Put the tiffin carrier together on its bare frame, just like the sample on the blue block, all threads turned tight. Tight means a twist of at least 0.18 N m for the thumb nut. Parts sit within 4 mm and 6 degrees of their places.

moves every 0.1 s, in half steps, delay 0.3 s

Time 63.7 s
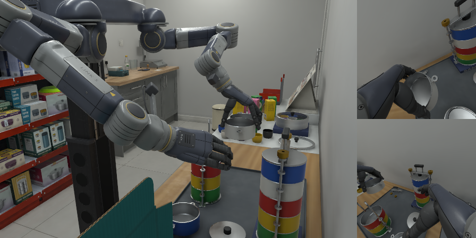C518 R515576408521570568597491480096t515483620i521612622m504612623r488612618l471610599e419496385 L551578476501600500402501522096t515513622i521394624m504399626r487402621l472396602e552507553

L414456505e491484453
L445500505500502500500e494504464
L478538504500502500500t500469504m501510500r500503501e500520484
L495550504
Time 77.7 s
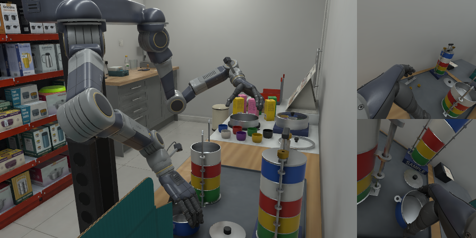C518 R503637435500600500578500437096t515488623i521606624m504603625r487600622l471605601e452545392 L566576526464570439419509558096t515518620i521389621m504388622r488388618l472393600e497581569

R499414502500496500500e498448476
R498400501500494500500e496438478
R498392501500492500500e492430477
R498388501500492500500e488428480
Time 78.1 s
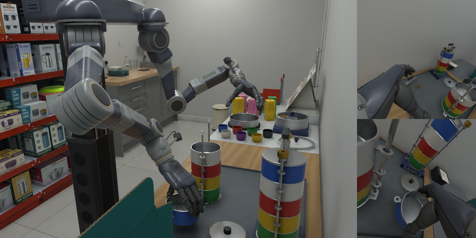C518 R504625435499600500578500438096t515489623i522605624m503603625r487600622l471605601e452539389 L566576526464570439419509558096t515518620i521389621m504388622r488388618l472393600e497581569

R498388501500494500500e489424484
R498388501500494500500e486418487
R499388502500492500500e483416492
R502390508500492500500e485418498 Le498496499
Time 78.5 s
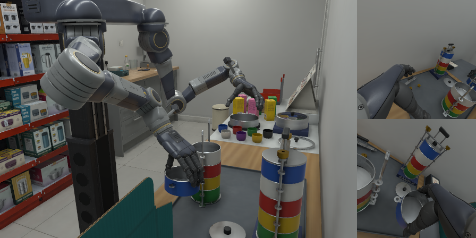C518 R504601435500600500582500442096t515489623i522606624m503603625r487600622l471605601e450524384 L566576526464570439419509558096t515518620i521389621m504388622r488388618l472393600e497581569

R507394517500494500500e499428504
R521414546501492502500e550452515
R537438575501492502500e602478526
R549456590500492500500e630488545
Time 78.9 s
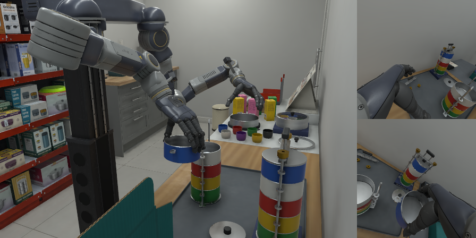C518 R504576436500600500584500447096t515489623i522606624m503603625r487600622l471605601e447506382 L566576526464570439419509558096t515518620i521389621m504388622r488388618l472393600e497580569

R551466596500492500500t500532504i497483504m502485500e627490557
R549470596500494500500e618492569
R547474595502494499500e602494576
R543494588502492499500e582500571
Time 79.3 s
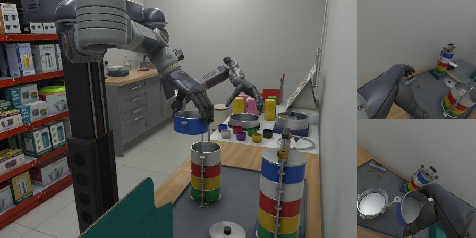C518 R513563452499600500588501452096t515489623i522606624m503603625r487600622l471605601e466499389 L566576526464570439419509558096t515518620i521389621m504388622r488388618l472393600e498581569

R535518574499492498500
R517540541499494498500
R505552511502496499500
R497550497
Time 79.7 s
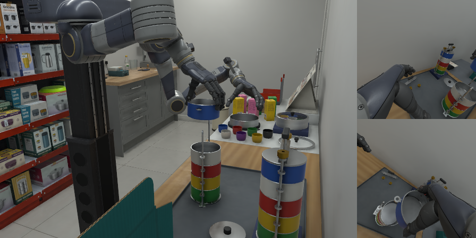C518 R523560472499600500590501457096t515489623i521606624m504603625r487600622l471605601e488497405 L566576526464570439419509558096t515518620i521389621m504388622r488388618l472393600e497581569

R495540495
R496522499e502506501
Rt498531504r502496501
hold
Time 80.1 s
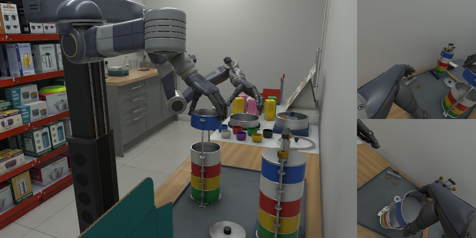C518 R525571476499600500591502459096t515489624i521606624m504603625r487600622l471605601e494504410 L566576526464570439419509558096t515518620i521389621m504388622r488388618l472393600e498581569

hold
hold
hold
hold
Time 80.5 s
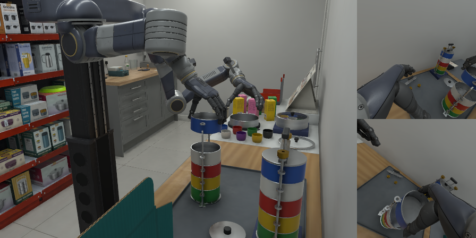C518 R525573476499600500591501459096t515489623i521606624m504603625r488600622l471605601e494504410 L566576526464570439419509558096t515518620i521389621m504388622r488388618l472393600e497581569

hold
R496498499
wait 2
R496502499501498496500
R494506500502498491500
R494510500502498493500
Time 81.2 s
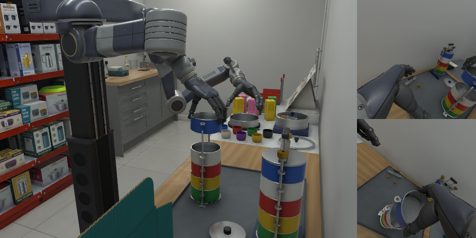C518 R525572476499600501591501459096t515489623i521606624m504603625r488600622l471605601e494504410 L566576526464570439419509558096t515518620i521389621m504388622r488388618l472393600e497581569

R496512499503498497500
R496512499
R496514499
R498514499
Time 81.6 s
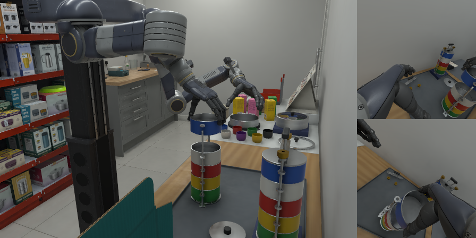C518 R524574476503600502592498460096t515489623i521606624m504603625r488600622l471605601e494506410 L566576526464570439419509558096t515518620i521389621m504388622r488388618l472393600e497581569

R498512501t500531504i497483504m501485501r501497500
hold
R498502499
hold
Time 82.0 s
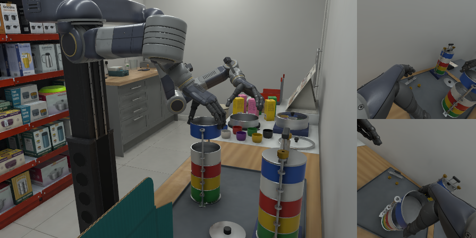C518 R524577476503600503592498461096t515489623i521606624m504603625r488600622l471605601e494508409 L566576526464570439419509558096t515518620i521389621m504388622r488388618l472393600e497581569

R496498499t500530504m502484500r501496501
hold
hold
hold
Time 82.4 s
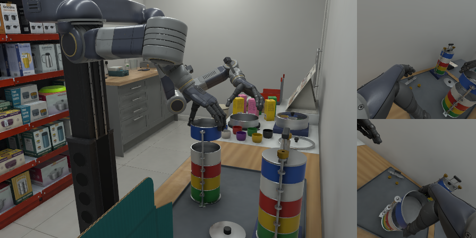C518 R524578476503600503592498461096t515489624i521606624m504603626r488600622l471605601e494509409 L566576526464570439419509558096t515518620i521389621m504388622r488388618l472393600e497581569

R498522501
R498544501e506520509 Le501500502
R496542499498498499500
R496528501
R498518501500500500500
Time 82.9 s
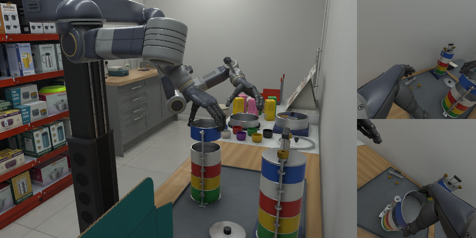C518 R524580476503600503592498460096t515489623i521606624m504603626r488600622l471605601e494510409 L566576526464570439419509558096t515518620i521389621m504388622r488388618l472393600e497581569

R498514499
hold
Rt499522504i498488504m501488501r501498500
Rt499507502i499496501m500496500r500499500
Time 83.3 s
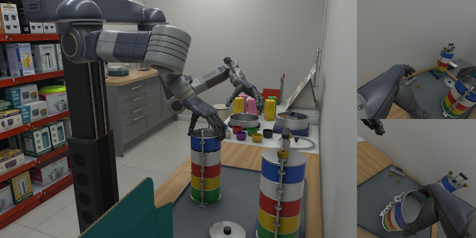C518 R524588476503600502592498461096t515489623i521606624m504603626r488600622l471605601e495514411 L566576526464570439419509558096t515518620i521389621m504388622r488388618l472393600e497581569

Rt500499500i500500499m500501500r500501500l500501500
Rt500498499i500505498m500503500r500503500l500502498
Rt500498499i500504498m500504499r500504500l500504497
Rt500498498i500506497m500505498r500505500l500504497
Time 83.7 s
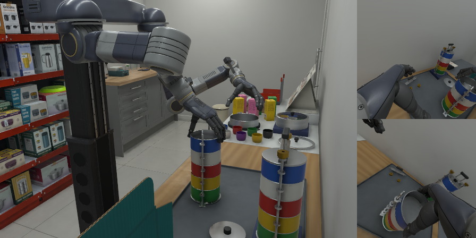C518 R524589476503600502592498461096t515488623i521607624m504603626r488600622l471605601e495514411 L566576526464570439419509558096t515518620i521389621m504388622r488388618l472393600e497581569

Rt500498498i500502498l500502499
Rt500499499i500500499m500505498r500507497l500499501
Rt500499500i500499500r500506497l500499501
R498500501r500505497
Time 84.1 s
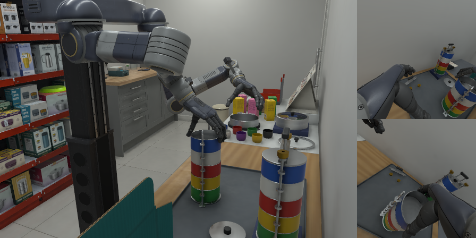C518 R524589476503600502592498461096t515484621i521611622m504607625r487604622l471609598e495514411 L566576526464570439419509558096t515518620i521389621m504388622r488388618l472393600e497581569

hold
Rt500500499r500501499
hold
hold
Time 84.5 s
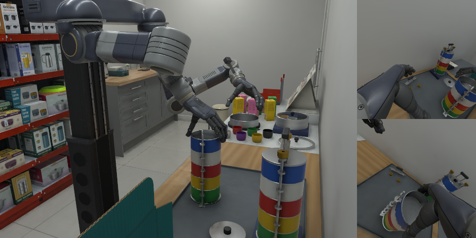C518 R524589476503600502592498461096t515483621i521611621m503612623r487611620l471609599e495514411 L566576526464570439419509558096t515518620i521389621m504388622r488388618l472393600e497581569

hold
R498478499t500499500
R498456499e496472495
R496454499e496470495 Le502500499
R496464499e496480493
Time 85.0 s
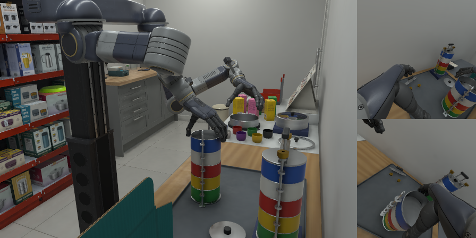C518 R524589476503600502592498461096t515483620i521611621m503612623r487612619l471609599e495514411 L566576526464570439419509558096t515518620i521389621m504388622r488388618l472393600e497581569

R496480501e497490497 Le502500501
R498494501
hold
hold
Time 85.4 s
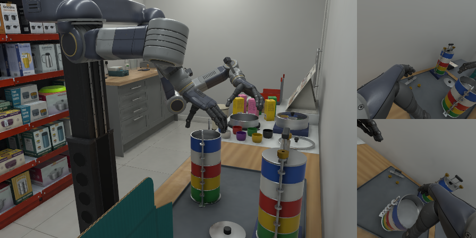C518 R524580476503600502592498461096t515482620i521611621m503612623r487612619l471609599e494509410 L566576526464570439419509558096t515518620i521389621m504388622r488388618l472393600e497580569

hold
R496500499t500501500i499500500m500493500r500499500
Rt500503501i497498501m500466497r500478503l501492504
Rt500504502i496496502m501443478r501446490l503462508
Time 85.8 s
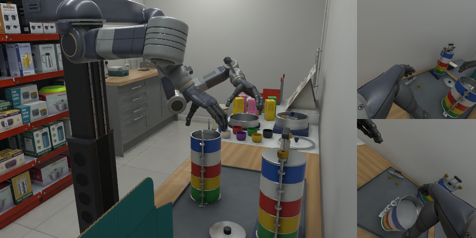C518 R524579476503600502592498461096t515482620i521611621m503612623r487612619l471609599e494509410 L566576526464570439419509558096t515518620i521389621m504388622r488388618l472393600e497581569

Rt500505503i496495503m502443457r502432460l507435488
Ri497496502m503466460r502453449l506441463
Rm502488476r502481461l505467457
Rr501498482l501492471
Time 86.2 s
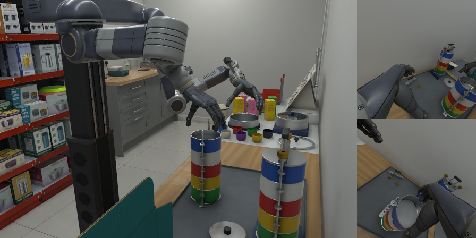C518 R524579476503600502592498461088t515485621i518609622m503566612r488573617l473586607e494509410 L566576526464570439419509558096t515518620i521389621m504388622r488388618l472393600e497581569

Rm500499494l501499491
R498494499t500504501i500496501r500500496l500501495
R502472491504506493500t500511502i500489502
R509456479510514485500t500512501i500489501
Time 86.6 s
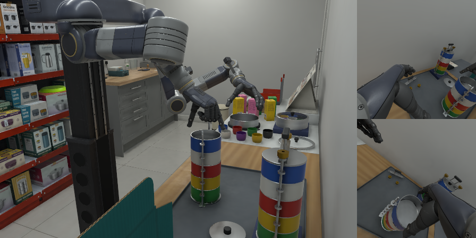C518 R524579476503600502592498461072t515488623i515606624m506544579r490540569l479538563e494509410 L566576526464570439419509558096t515518620i521389621m504388622r488388618l472393600e497581569

R527476453515520479500t500513500i500486500e456498452
R547508427517524479500t500510500i500489500e440510440
R551532412519522478500t500511500i500488500e429524438
R543546407517520479500t500513500i500487500e422536442 Le500492500
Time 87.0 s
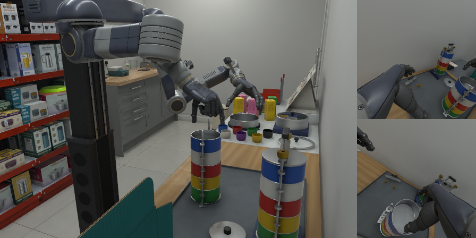C518 R527573473511599507589493455056t515499625i515594625m506544574r490540566l478539560e492508407 L566576526464570439419509558096t515518620i521389621m504388622r488388618l472393600e497581569

R528554403518520481500t500512500i500494500e413546447
R510556400519520480500t500507500i500494500m500500499r500500499l501500499e400550453
R491554399519520480500t500499500m500499500r500500501e390548460
R477554401519520480500t500498500i500499500r500500501e382548470
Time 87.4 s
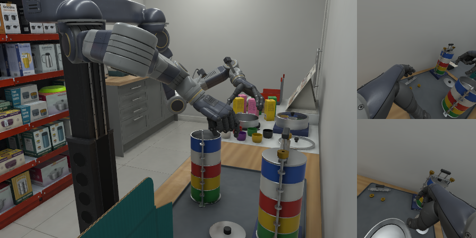C518 R538581454528594517578488439034t515513625i515579625m506544574r490540566l478539560e477512394 L566576526464570439419509558096t515518620i521389621m504388622r488388618l472393600e498581570

R469564409522520482500t501510498i501489498m500500499r500500499l500500499e378562486
R468578422524520483500t500503500i499500500m500501500r500500499l500500501e368594509
R476592442524518481500t500506499i500494499m500500499l500500499e379618537
R484602465524518481500t499497501i499505501m500500501r500500501l500500501e393636571
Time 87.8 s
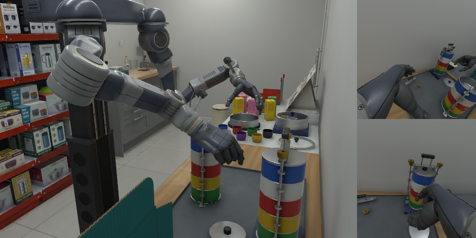C518 R537594431545586526566488426029t515515625i515576625m506543574r490540566l479539559e453523384 L566576526464570439419509558096t515518620i521389621m504388622r488388618l472393600e497580570

R490604486521516486500e409642601
R495594497517512487500
R497572503512508491500
R499550502507504496500
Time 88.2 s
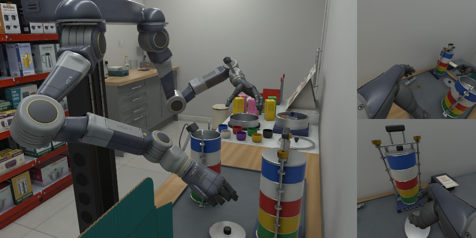C518 R534615420559573534554496416023t515520624i515572625m506543574r490540566l479539559e426548392 L566576526464570439419509558096t515518620i521389621m504388622r488388618l472393600e497581570

R498526501
hold
R498498499500502500500
R498498501
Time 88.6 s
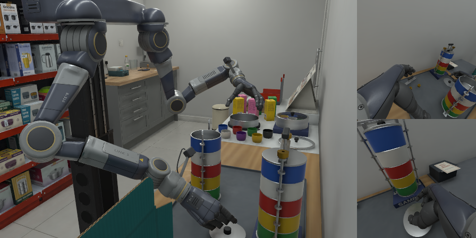C518 R534629421565567537549500413026t515519625i515575626m506544574r490540566l479539560e416567410 L566576526464570439419509558096t515518620i521389621m504388622r488388618l472393600e497581570

hold
hold
hold
hold
hold
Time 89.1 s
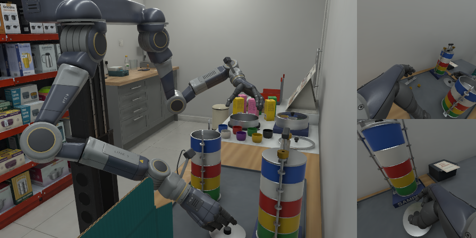C518 R534630421565567536549500413026t515519625i515575626m506544574r490540566l479539560e416567412 L566576526464570439419509558096t515518620i521389621m504388622r488388618l472393600e497581570

R499498502
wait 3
R500520500
R500542500500498500500
R499542502e505524534
R499532502
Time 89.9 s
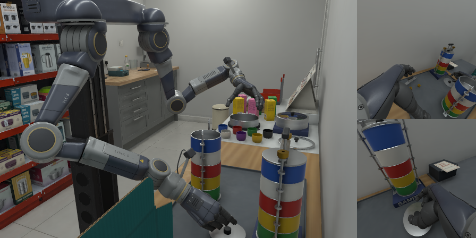C518 R534630421565567536549500413026t515519625i515575626m506544574r490540566l479539560e416567412 L566576526464570439419509558096t515518620i521389621m504388622r488388618l472393600e497581570

R498524501
R498518499
R498510501
Rt500506500i500495500
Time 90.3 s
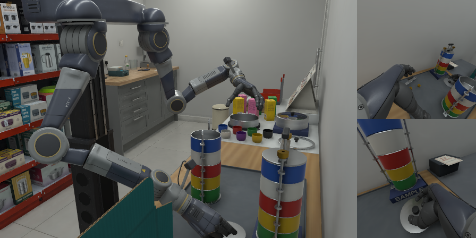C518 R534639421565567537549500413026t515519625i515575626m506544574r490540566l479539560e417573419 L566576526464570439419509558096t515518620i521389621m504388622r488388618l472393600e497580570

Rt500514500i500488500
Ri501487500
Rt499504499i500497499
Rt500507498i501494498m500500499r500500498l500500499
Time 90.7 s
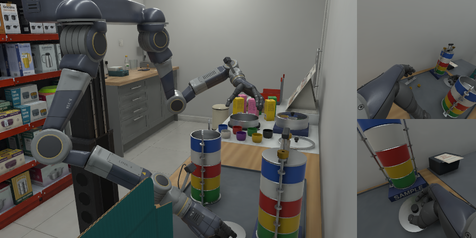C518 R534641421565567537549500413023t515521625i515573626m506543574r490540566l479539560e417575422 L566576526464570439419509558096t515518620i521389621m504388622r488388618l472393600e497580570

Rt500511497i501490497m500500497r500500497l501500497
Rt500507498i500494499
Rt500505499m500500497r500500497
Rm500500497r500500497l500500498
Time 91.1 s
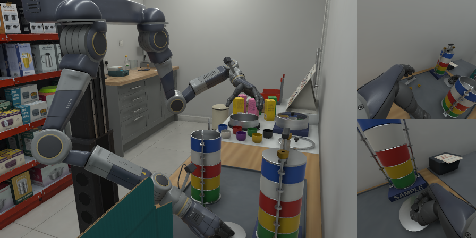C518 R534641421565567537549500413008t515531624i516564625m506544574r490540566l479539559e417575422 L566576526464570439419509558096t515518620i521389621m504388622r488388618l472393600e497580570

Rm500500497l500500498
Rm500500497r500500497l500500498
R498496501m500500497l500501498
R498476501
R500452500t501506499i501494499m500501498r500501499l500501498
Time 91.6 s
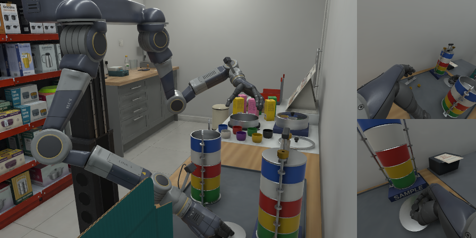C518 R534641421565567537549500413008t515531624i515563625m506544569r490540562l479539556e417575422 L566576526464570439419509558096t515518620i521389621m504388622r488388618l472393600e497580570

R498432501
R498414501500502500500t501507498m500500499r500501499e501446429
R499398502t501508498i501492498m500500498r500501498l500501499e505438426
R499390502t501509497i501491497l500501499e506434432
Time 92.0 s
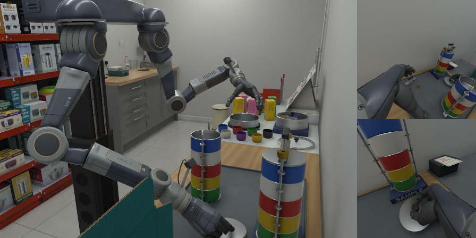C518 R534635421565567537549500413008t515531624i515563625m506544566r490540559l478540554e417571416 L566576526464570439419509558096t515518620i521389621m504388622r488388618l472393600e497580570

R499386502499502498500t501510497i502489497m500501498l500501499e509434442
R499386502t501511496i502488496r499501499l500500499e511436449
R500386506500502500500t501513496i502487496r499501499e517436454
R505390517500502500500m500500499e525446462
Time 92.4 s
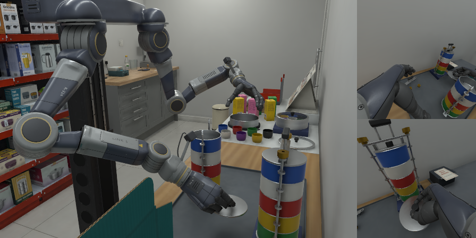C518 R534614421565567536548500412007t515532624i515563625m506545564r490541558l478541552e418558401 L566576526464570439419509558096t515518620i521389621m504388622r488388618l472393600e497581570

R515410546500502500500r500501499e548478479
R525432576500502500500e575512494
R530448595499504498500e596536511
R528460602e607546527
